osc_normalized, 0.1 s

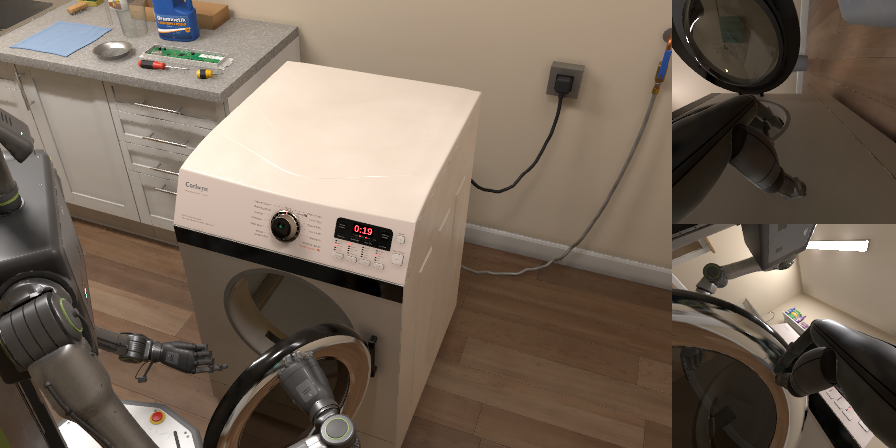R 524 -220 741, 17 79 -59, -38 61 70, 0, tips 17 49 147, 25 61 149, 5 60 148, -15 62 145, -33 64 130. L 382 246 335, 81 24 -54, -44 86 -27, 67, tips 18 2 148, 17 -113 149, 7 -52 88, -12 -48 79, -25 -47 71. Camera 283 -1181 1967, 27 73 -62, 93 -37 -3

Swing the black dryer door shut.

[-0.055, 0.104, -0.001, 0.051, -0.022, 0.036, 0.99, 0.000, 0.000, 0.000, 0.000, 0.000, 0.000, 0.000, 0.000, 0.000, 0.000, 0.000, 0.000, 0.000, 0.000, 0.000, -0.096, 0.075, -0.032, 0.018, 0.047, 0.051, -0.18, 0.000, 0.000, 0.000, 0.000, 0.000, 0.000, 0.000, 0.000, 0.000, 0.000, 0.000, 0.000, 0.000, 0.000, 0.000]
